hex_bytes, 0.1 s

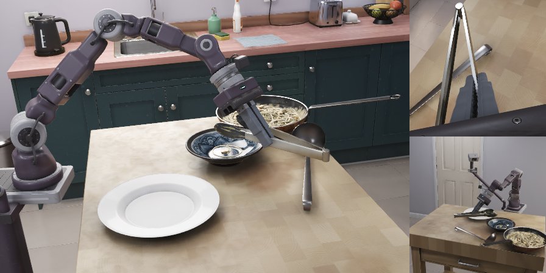R 118 466 1022, 50 76 -41, -64 1 -77, 4. Camera 594, -2 40 92, 100 5 0

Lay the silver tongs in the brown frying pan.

79E6E07B689980075DFF0
